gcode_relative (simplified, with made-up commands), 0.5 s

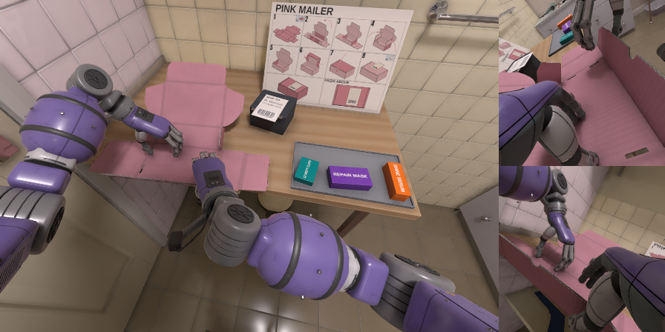R 421 155 871, 38 33 -87, 83 30 47, 51, tips 13 17 124, 21 83 125, 4 83 125, -13 83 121. L 527 305 839, -1 5 -100, -14 99 5, 57, tips 15 -10 124, 21 -83 126, 4 -83 125, -12 -84 122. Base. Head 7 53. Camera 165 8 1285, 60 7 -79, 12 -99 0

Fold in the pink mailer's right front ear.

T1 G91 G1 X46.2 Y-22.4 Z18.4 A-0.2 B1.0 C0.1 S57.8
T1 M100 (thumb) 0.7 -1.5 0.0
T2 G91 G1 X0.0 Y0.0 Z0.0 A0.0 B0.0 C0.0 S61.6
T2 M100 (index) 0.1 -1.2 -0.8
T2 M100 (middle) -0.9 -1.3 -0.4
